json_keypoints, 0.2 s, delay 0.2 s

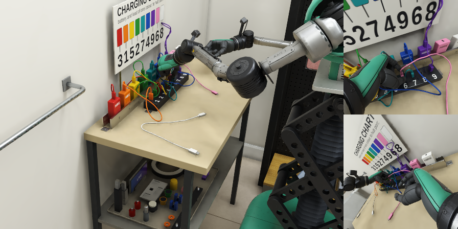R 504 -169 111, 0 98 -21, 100 0 0, 14, tips 15 26 124, 15 67 125, 7 43 74, -10 40 66, -21 39 59. L 615 13 65, 7 -41 -91, -100 -6 -5, 3, tips 14 -34 124, 17 -58 125, 6 -45 63, -10 -43 56, -22 -42 51. Base. Camera 28 1398 744, 33 -80 -50, -92 -40 4
{"right": {"points": [503.8, -286.4, 135.7, 486.8, -169.1, 110.9, 520.5, -169.0, 110.7], "thumb": [14.9, 26.3, 124.3], "index": [15.2, 66.9, 125.3], "middle": [6.7, 43.2, 74.1], "ring": [-9.8, 40.3, 65.9], "little": [-21.5, 39.3, 59.3]}, "left": {"points": [606.6, 62.3, 173.8, 604.0, 12.5, 64.1, 626.5, 13.9, 65.3], "thumb": [14.4, -34.1, 124.0], "index": [16.8, -58.5, 125.4], "middle": [6.3, -44.8, 62.7], "ring": [-9.9, -43.0, 56.1], "little": [-21.8, -41.7, 51.1]}, "base": [0.0, 0.0, 0.000]}

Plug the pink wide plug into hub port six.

{"right": {"points": [503.7, -286.4, 136.0, 486.7, -169.1, 110.9, 520.5, -169.1, 110.8], "thumb": [15.1, 25.8, 124.3], "index": [15.1, 66.8, 125.3], "middle": [6.6, 43.2, 74.1], "ring": [-9.9, 40.3, 66.0], "little": [-20.9, 39.5, 58.7]}, "left": {"points": [606.8, 63.1, 169.1, 605.5, 13.4, 59.4, 625.5, 14.7, 60.4], "thumb": [18.1, -61.2, 112.7], "index": [21.3, -30.3, 112.4], "middle": [6.2, -44.8, 62.6], "ring": [-10.1, -42.9, 55.8], "little": [-21.4, -41.7, 51.0]}}
